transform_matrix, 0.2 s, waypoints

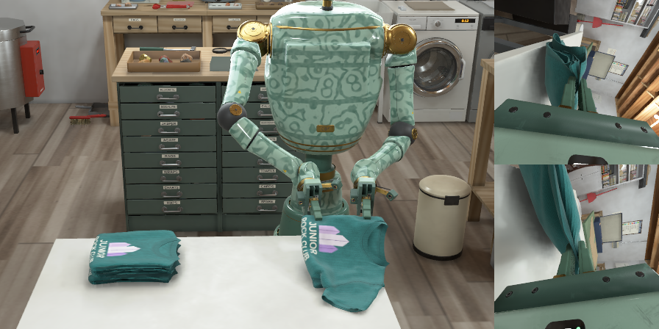R 579 -66 889, 97 9 -23, 23 2 97, 8. L 574 74 891, 96 -11 -24, 24 -4 97, 7. Base. Camera 2369 -298 1803, -92 2 -38, 1 100 1
right matrix: -0.092 0.230 0.969 0.579 0.996 0.019 0.090 -0.066 0.002 0.973 -0.231 0.889; gripper: 0.008
left matrix: 0.117 0.242 0.963 0.574 0.993 -0.037 -0.111 0.074 0.008 0.970 -0.244 0.891; gripper: 0.007
base: 0.000 0.000 0.000

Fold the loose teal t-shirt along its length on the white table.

right matrix: -0.092 0.229 0.969 0.560 0.996 0.019 0.090 -0.066 0.002 0.973 -0.229 0.872; gripper: 0.007
left matrix: 0.117 0.234 0.965 0.554 0.993 -0.039 -0.111 0.074 0.011 0.971 -0.237 0.873
